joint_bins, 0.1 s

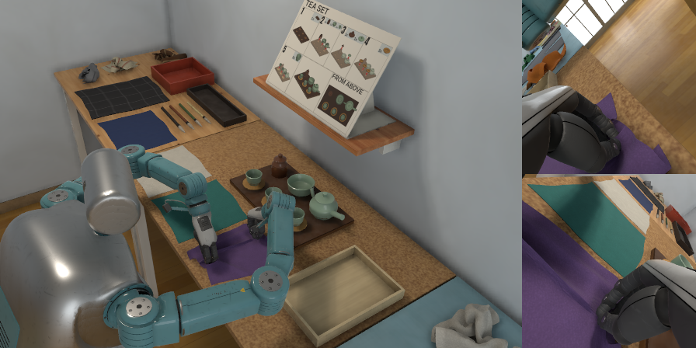R joints 109 22 -77 73 102 -69 -35, 652 -35 14, 0 -2 -100, 14 99 -2, 0, tips 15 48 121, 22 56 123, 4 52 124. L joints 109 29 -81 112 99 -62 -17, 474 -11 15, 0 0 -100, 14 99 0, 0, tips 16 -47 120, 20 -60 124, 4 -55 124. Torso joints 56. Base. Camera -63 -944 1098, 50 63 -59, 79 -62 1

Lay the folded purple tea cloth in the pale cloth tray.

130 127 129 127 129 126 129 0 128 128 128 128 128 128 128 128 128 130 128 130 128 130 126 129 0 128 128 128 128 128 128 128 128 128 128 128 128 128
